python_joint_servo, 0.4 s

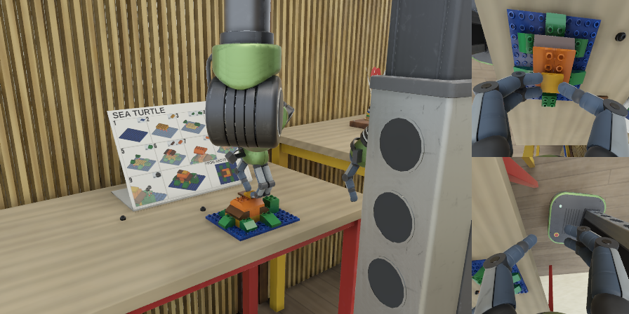R joints -27 -41 118 -17 -39 -154, 241 -161 77, -1 0 -100, -98 -18 1, 42, tips 0 -30 145, 12 30 147, -12 29 146. L joints -35 -12 99 -34 -60 -123, 399 65 72, 3 1 -100, 98 19 3, 21, tips 0 19 128, 12 -19 131, -12 -19 131. Torso joints 743. Base. Camera -451 475 438, 88 -38 -27, -40 -92 -1
right.servo_j([-0.471, -0.723, 2.054, -0.292, -0.679, -2.685])
right.gripper.move(0.042)
right.move_thumb(0.000, -0.030, 0.145)
right.move_index(0.012, 0.030, 0.147)
right.move_middle(-0.012, 0.029, 0.146)
left.servo_j([-0.614, -0.214, 1.728, -0.591, -1.047, -2.154])
left.gripper.move(0.021)
left.move_thumb(0.000, 0.019, 0.128)
left.move_index(0.012, -0.019, 0.131)
left.move_middle(-0.012, -0.019, 0.131)
torso.move(0.743)
base.move(0.000, 0.000, 0.000)

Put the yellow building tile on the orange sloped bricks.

right.gripper.move(0.043)
left.servo_j([-0.615, -0.204, 1.726, -0.595, -1.070, -2.155])
left.gripper.move(0.006)
left.move_thumb(0.000, 0.016, 0.127)
left.move_index(0.012, -0.017, 0.129)
left.move_middle(-0.012, -0.016, 0.130)
